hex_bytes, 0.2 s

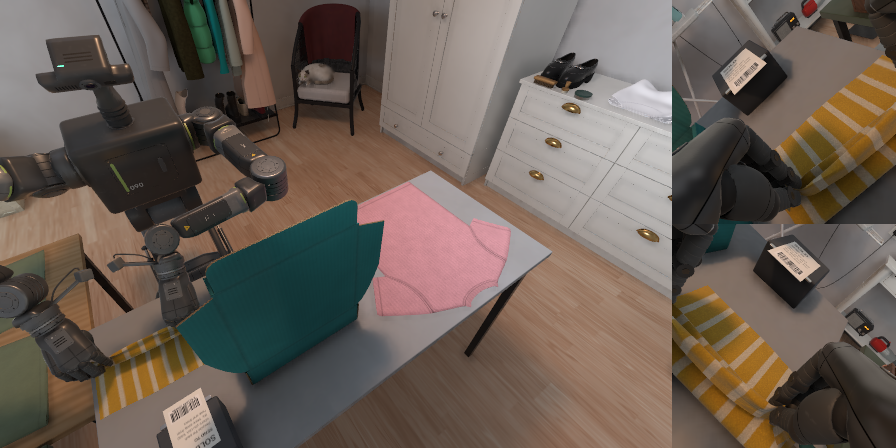R -534 726 291, 3 100 4, 72 0 -69, 0, tips 15 42 125, 22 52 126, 4 50 125, -12 47 122, -27 49 109. L -385 726 382, -5 100 -3, -38 1 93, 0, tips 15 -38 126, 22 -49 125, 4 -49 125, -12 -47 122, -28 -49 109. Base. Camera 782, -1 71 71, 100 1 0

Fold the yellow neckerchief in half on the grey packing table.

7D288285D800800800FFF8008008008008008008008008008008008008008008007E276F8607E67FD807FFF800800800800800800800800800800800800800800800800800800
